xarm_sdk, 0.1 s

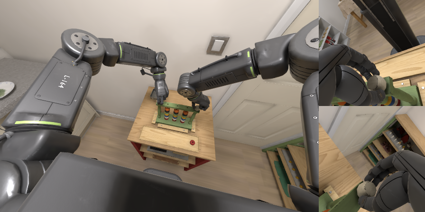R 482 -114 1011, 0 0 -100, 27 -96 0, 22, tips 13 22 104, 20 57 106, 5 57 105, -8 34 54, -18 33 49. L 487 94 1010, 0 0 -100, 91 41 0, 22, tips 13 -22 104, 20 -56 106, 5 -57 105, -8 -34 53, -17 -32 48. Base. Head 12 54. Camera 126 16 1468, 57 12 -81, 21 -98 0
right.set_servo_cartesian([482.4, -114.2, 1011.1, 179.9, -0.2, 16.0])
right.set_gripper_position(233)
right.move_thumb(12.8, 22.2, 104.0)
right.move_index(19.5, 56.6, 105.6)
right.move_middle(5.4, 57.2, 104.7)
right.move_ring(-8.1, 33.8, 53.8)
right.move_little(-17.6, 32.7, 48.7)
left.set_servo_cartesian([486.6, 94.0, 1010.4, 180.0, 0.0, 114.2])
left.set_gripper_position(227)
left.move_thumb(13.0, -22.3, 104.0)
left.move_index(20.0, -56.0, 105.6)
left.move_middle(5.4, -56.9, 104.7)
left.move_ring(-8.3, -34.2, 53.4)
left.move_little(-17.5, -32.5, 47.9)
base.move(0.0, 0.0, 0.0)
head.move(12.0, 54.1)

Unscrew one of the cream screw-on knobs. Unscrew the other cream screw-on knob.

right.set_servo_cartesian([482.8, -115.1, 1010.5, 179.9, -0.1, 22.0])
right.set_gripper_position(75)
right.move_thumb(13.9, 33.5, 101.1)
right.move_index(19.5, 49.6, 103.6)
right.move_middle(5.4, 52.2, 103.7)
right.move_ring(-8.1, 33.8, 51.8)
right.move_little(-16.6, 32.7, 46.7)
left.set_servo_cartesian([486.1, 93.8, 1010.7, 180.0, 0.0, 119.7])
left.set_gripper_position(72)
left.move_thumb(13.7, -35.0, 100.7)
left.move_index(18.5, -47.0, 103.4)
left.move_middle(5.4, -50.1, 102.8)
left.move_ring(-8.4, -34.3, 51.9)
left.move_little(-16.9, -32.8, 46.6)
base.move(0.0, -0.1, 0.0)
